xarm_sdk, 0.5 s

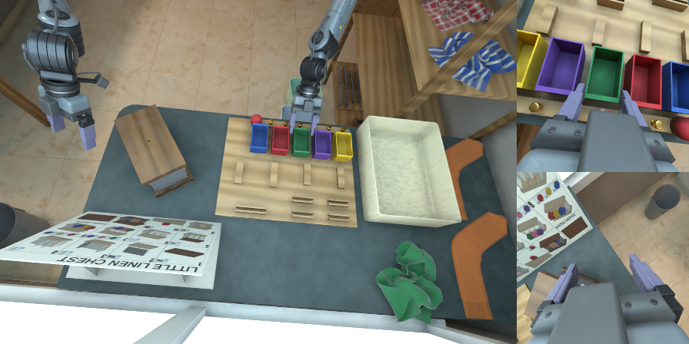R 385 -375 219, 36 -31 -88, -65 -76 0, 94. L 367 290 45, 62 -18 -77, -27 -96 0, 65. Base. Camera 792 -10 796, -36 14 -92, 20 98 7
right.set_servo_cartesian([384.8, -374.8, 219.5, -179.9, -28.5, -40.6])
right.set_gripper_position(850)
left.set_servo_cartesian([367.0, 289.6, 45.3, 179.9, -40.1, -15.8])
left.set_gripper_position(589)
base.move(0.0, 0.0, 0.0)

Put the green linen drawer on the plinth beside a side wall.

right.set_servo_cartesian([384.6, -374.9, 219.3, -179.9, -28.5, -40.6])
left.set_servo_cartesian([367.2, 289.1, 60.9, 180.0, -40.1, -15.8])
left.set_gripper_position(494)
base.move(0.0, 0.2, 0.0)
